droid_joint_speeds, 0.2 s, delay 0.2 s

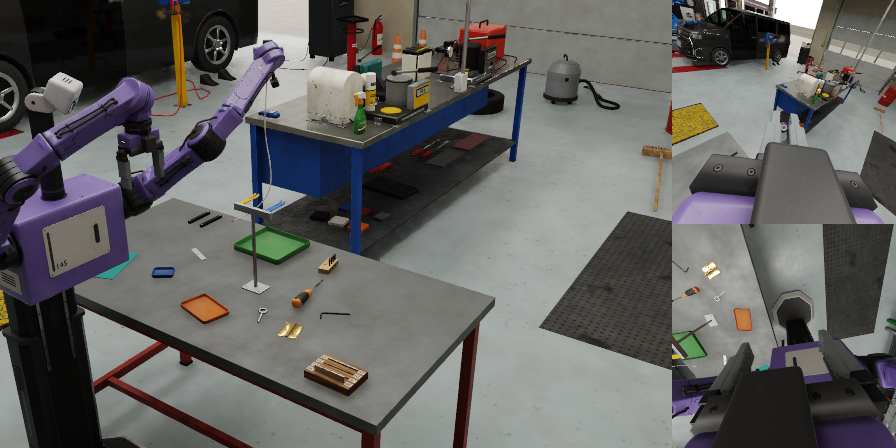R joints 145 -2 88 58 80 150 -171, 352 66 578, 0 0 -100, 0 -100 0, 94. L joints 128 23 -128 50 41 -70 58, 144 794 743, -68 72 -15, 73 68 0, 13. Torso joints 799. Base. Camera 1751 -1054 1257, -53 74 -42, 81 58 1

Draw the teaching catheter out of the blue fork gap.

[0.00, 0.00, 0.00, 0.00, 0.00, 0.00, 0.00, 0.00, 0.00, 0.00, 0.00, 0.00, 0.00, 0.00, 0.00, 1.00, 0.000, 0.000, 0.000, 0.00]
